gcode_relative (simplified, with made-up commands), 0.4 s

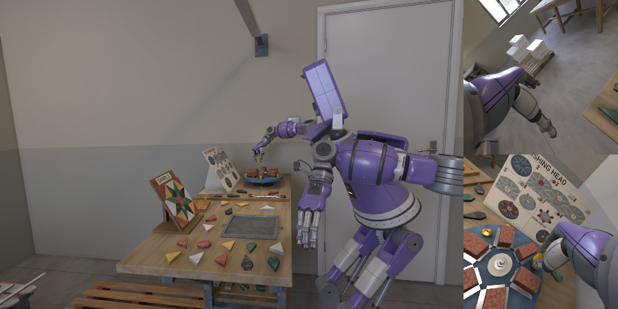R 272 -743 157, 0 0 -100, 96 -27 0, 4, tips 15 32 124, 16 58 125, 7 45 62, -10 43 55. L 415 423 158, 0 0 -100, -64 -77 0, 96, tips 15 12 123, 21 -106 124, 4 -106 125, -13 -107 122. Base. Camera 699 1071 480, -13 -98 -15, -99 14 -5

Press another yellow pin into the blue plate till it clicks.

T1 G91 G1 X-46.2 Y-45.8 Z-23.9 A0.1 B-0.1 C-3.1 S0.0
